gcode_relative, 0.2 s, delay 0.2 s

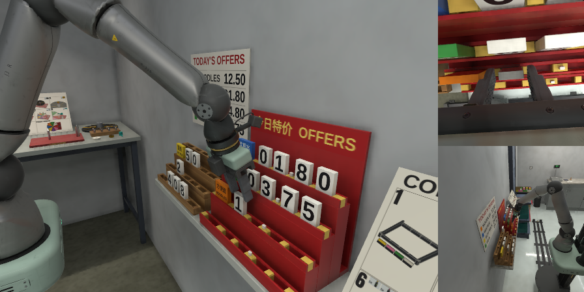R 518 -232 133, 34 0 -94, 1 -100 0, 44. Base. Camera 184 -683 408, 50 82 -28, 85 -52 0

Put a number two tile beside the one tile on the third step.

G91 G1 X9.4 Y25.3 Z36.1
